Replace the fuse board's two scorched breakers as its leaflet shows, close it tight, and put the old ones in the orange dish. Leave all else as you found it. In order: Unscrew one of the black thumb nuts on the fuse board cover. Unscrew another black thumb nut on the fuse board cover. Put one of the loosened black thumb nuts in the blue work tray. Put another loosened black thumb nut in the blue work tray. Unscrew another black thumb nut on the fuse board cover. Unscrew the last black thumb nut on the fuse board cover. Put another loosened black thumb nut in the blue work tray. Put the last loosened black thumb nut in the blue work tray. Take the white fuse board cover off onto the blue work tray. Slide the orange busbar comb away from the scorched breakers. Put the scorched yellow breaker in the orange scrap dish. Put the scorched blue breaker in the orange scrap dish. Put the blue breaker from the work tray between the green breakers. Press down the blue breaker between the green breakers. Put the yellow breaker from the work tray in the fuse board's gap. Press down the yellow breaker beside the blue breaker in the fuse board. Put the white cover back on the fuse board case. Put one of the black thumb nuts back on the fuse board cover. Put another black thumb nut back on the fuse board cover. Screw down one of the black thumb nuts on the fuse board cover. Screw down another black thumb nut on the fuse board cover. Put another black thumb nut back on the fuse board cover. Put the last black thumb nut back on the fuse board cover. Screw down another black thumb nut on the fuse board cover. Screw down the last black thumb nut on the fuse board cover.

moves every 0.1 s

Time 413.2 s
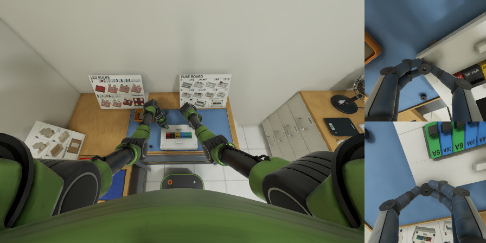C563 R528731362499600501403499524014t500484644i512514645m488516646e542639292 L467732360499600502574502433014t500516644i512485645m488486645e452641291 E500563

R499497499499577499500t500517493i500490496m500487495 L498497499498577500500t500481491m500513495
R500497499498577500500t500516493i500491496m500488495 L499497499498577500500
R500497499499577500500t500516494m500489496 L499497499498577500500
R500497499499577500500i500492497 L499497499498577501500
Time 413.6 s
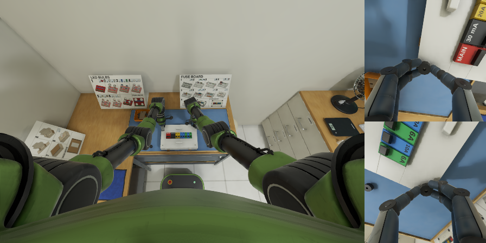C563 R528732361500600501451499587015t500483645i512514645m488516646e543631305 L467732360500600502503502400014t500516644i512485645m488486645e457636300 E500563

R500497500499577500500i500491497 L499497499499577501500
R500497500499577501500 L499497500499577501500
R500497500499577501500 L499497500499577501500
R500497500500577501500 L499497500499577502500
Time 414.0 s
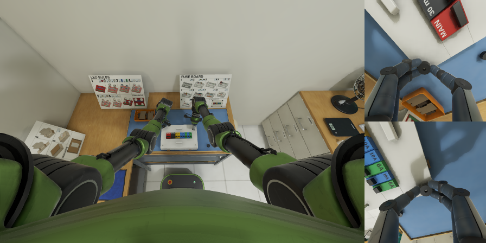C563 R528731361501600501530499595015t500483645i512514645m488516646e549634303 L467732360501600501429502430014t500516644i512485646m488486645e462638295 E500563

R500497500500577501500 L499497500500576502500t500482492i500514494
R501497499500577502500t500515494i500493497m500490496 L499497499500576502500
R501497499500577502500t500514494 L500497499501576501500t500484494i500513495m500511496
R501497499500577502500i500494498 L500497499501576501500t500486495i500511496m500510497
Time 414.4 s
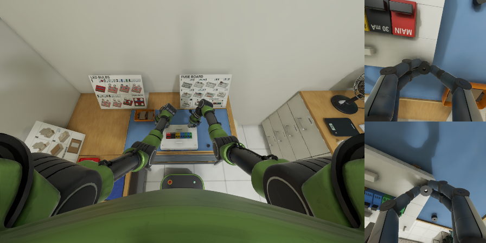C563 R528731362502600500590498544015t500483645i512514645m488516646e555643289 L467732360501600500400501504014t500516644i512484646m488485646e461645281 E500563

R501497499501577501500m500491497 L500497499501576501500t500489496i500510496m500508497
R501497499501577501500 L500498498501576501500t500488496m500509497
R501498499501576501500t500510496i500495498m500493497 L500498498501575501500t500491496i500508497m500507497
R501498499502572502500t500503499i500499499m500498499 L500498498501570501500t500497499i500502499m500502499
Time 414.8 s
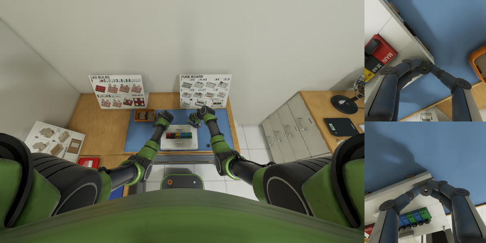C563 R528731362502600499594498465016t500483645i512514645m488516646e557649274 L467732360501600499435502576015t500517644i512484646m488485646e457650267 E500563

R500498499502567501500t500499500i500501500m500501500 L500499498502565500500t500501500i500499500m500499500
R499498499503553501500t500498500i500503500m500502500 L499499499502552500500t500501500i500497500m500498500
R499498500502534501500t500498500i500504500m500503500 L499499500502533499500t500502500i500496500m500497500
R499499500502517501500t500496500i500506500m500505500 Lt500503500i500495500m500495500
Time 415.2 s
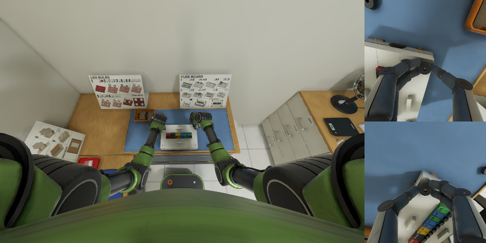C563 R528731362501600499556499417021t500479645i512516645m488518646e557651267 L467731361500600500489500599020t500520645i512482646m488483646e454651262 E500563

Rt500495500i500506501m500505500 Lt500506500i500495500m500493500
Rt500497500i500505501 Lt500504500m500495500
R500500499m500502501 Li500497501
Ri500502500 Lt500501501
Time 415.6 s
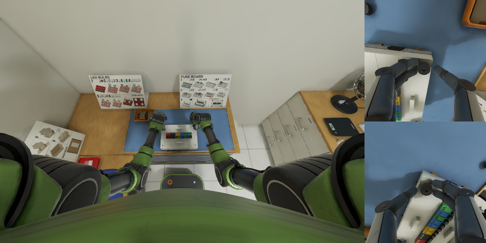C563 R528731362500600500552500414030t500475645i512522646m488523646e557651266 L467732361500600500494500600030t500524645i512477646m488477646e453652261 E500563

R500499498500491500500 L500499498500491500500
R500499497500474500500t500499500i500501500m500501500 L500499497500474500500
R500499498500457500500 L500498498500458501500
R500499499500443500500 L500498499500443501500
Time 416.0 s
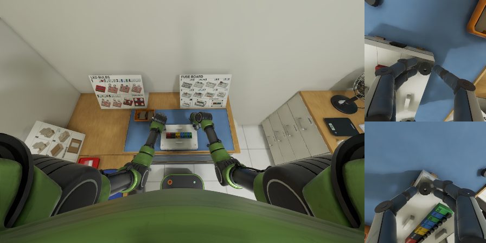C563 R528731362501600500568499427032t500475645i512523646m488524647e557651268 L467732361501600499475501597032t500525646i512476647m488476646e454651263 E500563

R499498500500434501500 L500498501501434501500
R499498500500428501500 L500498502501427501500
R499498500500425501500 L499498501501425501500
R499498499500424501500 L499498500501424502500
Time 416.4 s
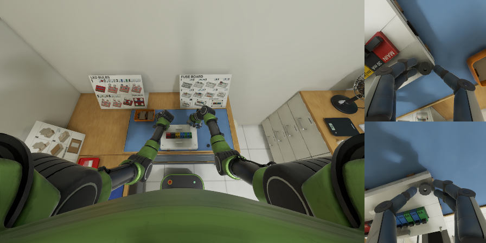C563 R528731362502600500600498490032t500475645i512523646m488524647e556648279 L467732360502600499417502555032t500525646i512476647m488476646e458649272 E500563

R499498498499424501500 L498498499500424502500
R499498498499424501500 L499498499500423502500
R499498498498423501500 L499498498499423501500
R500498497498423500500 L499498498499424501500
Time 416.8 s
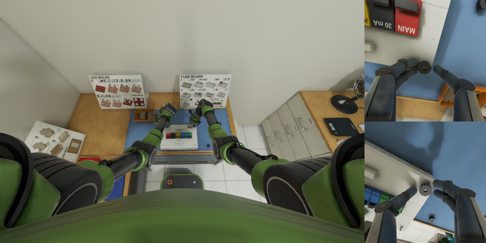C563 R528731362501600502575498566032t500475645i512523646m488524647e553640294 L467732361501600501403501477032t500525646i512476647m488476646e462643286 E500563

R500498497498423499500 L499498497499424500500
R501498497498424499500 L500498497499424500500
R501497497499424499500 L500498496499424499500
R501497497499424499500 L500498497499424499500
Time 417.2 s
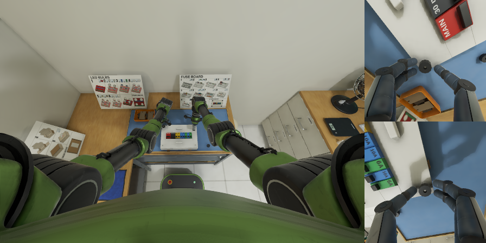C563 R528732361499600501504499600032t500475645i512523646m488524647e547631305 L466732360499600502450501414034t500528646i512476647m488476646e461637298 E500563

R501497497499423498500 L503498496499423498500t500497499
R502498497499423498500 L507498495499423497500t500496499
R504498497500423498500 L513498495500423496500t500496499
R506499497500424499500 L518497498501422496500
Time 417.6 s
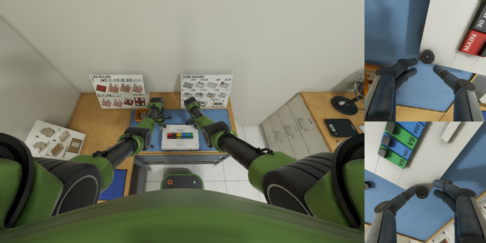C563 R530731361499600500430499571033t500474645i512523646m488524647e545633302 L465732359496600500527501404029t500523645i512476647m488476646e458637298 E500563

R507499499500424499500t500501500 L522496502502422496500t500501500
R507499500500424499500 L513498501500421498500t500503501
R503499500500423499500 L504499500501421497500
R498498499501423498500 L499500499501422497500t500502500
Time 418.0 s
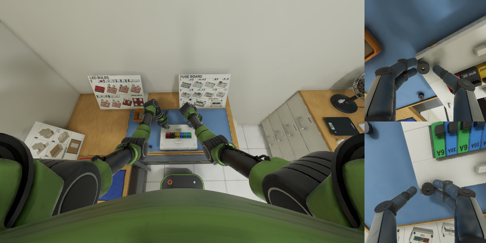C563 R527732362498600499400498498032t500475645i512523646m488524647e541642288 L466731360497600500589503454031t500524645i512476647m488476646e450643287 E500563

R496498498502423498500 L497499499502422497500t500501500
R497498498502424499500 L499498499502423498500t500501500
R500499499502424500500t500503500i500498500m500496500 L501498500502423499500t500497500i500504500m500503500
R502499500502427500500t500505500i500496500m500495500 L503499501502426499500t500501500i500505500m500504500
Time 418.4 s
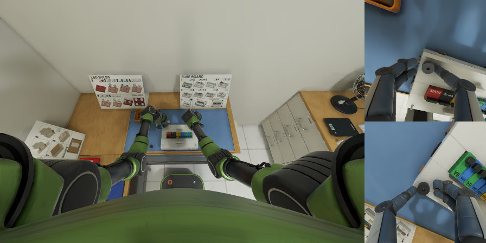C563 R529731362500600498433499425031t500475645i512523646m488524647e551648274 L468732360498600498594502534032t500526645i512477647m488477646e452649273 E500563

R502500501502431501500m500495500 L503499502502430499500i500505500m500504500
R501500502502444500500t500499500i500496501m500495500 L502499502503444499500i500505500m500504500
R499500502502464500500i500496501m500496500 L502499501503464499500m500504500
R499499501t500505499i500498500m500497499 Lt500489497i500507497m500507498
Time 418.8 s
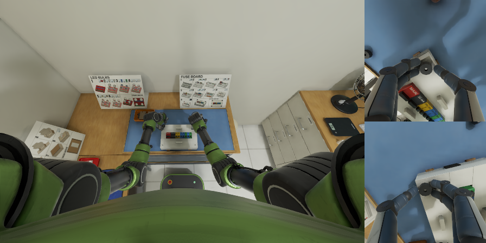C563 R528732362501600499491499400024t500477645i512519647m488518647e554651267 L467732361500600499555501584026t500526645i512483647m488482646e451651264 E500563

Rt500519493i500489495m500489495 Lt500474489i500518492m500517493
R500499499501498501500t500530485i500480490m500479490 Lt500499501i500500501m500500501
Rt500529484i500477489m500478490 Lt500493498i500505499m500506498
Rt500522489i500482492m500484493 Lt500478490i500517493m500519492
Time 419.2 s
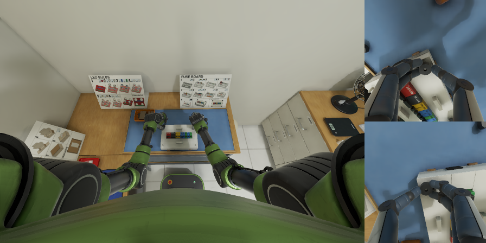C563 R528732362500600500497500400013t500484643i512516645m488513644e555651266 L467731361500600500550500587017t500520644i512486646m488485646e452651262 E500563

Rt500523489i500480491m500483493 Lt500466479i500528485m500529485
Lt500469483i500524488m500525488
R500498499500503500500 L500499498500503500500t500472486i500521490m500524489
R501498498500519500500 L500498497500519500500t500474487i500520490m500523489
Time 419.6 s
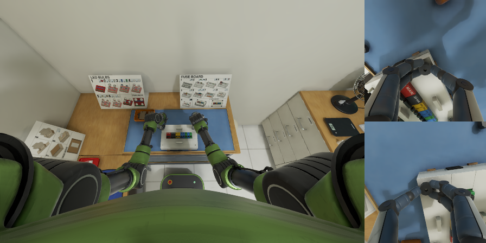C563 R528732362500600500497500400013t500484643i512516645m488513645e555651266 L467732361500600500550500587013t500518643i512489645m488486645e452651262 E500563

R501498498500537500500 L500498497500537500500t500475488i500519491m500522490
R501498497500555500500 L500498497500555500500t500475488m500521490
R501497497501566499500 L500498497500566499500t500476489i500517492m500520491
R501497497501572499500t500523489i500482492m500485493 L500498497500573499500
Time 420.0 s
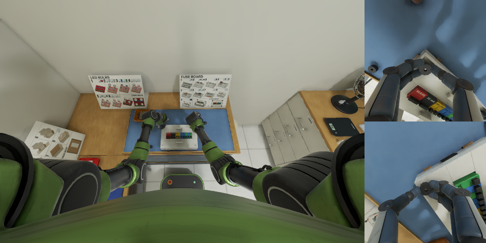C563 R528732362499600499452498412013t500484643i512516645m488512645e552649270 L467732360498600500584502555013t500518643i512489645m488487645e451650267 E500563

R501497497501575499500 L500498497500575498500t500477489i500516493m500519492
R501497497501576499500 L500498496500577498500
R500497497500577498500 L500498496499577498500t500477490m500518492
R500497497499577498500t500522490i500483493m500486494 L499498496498577499500
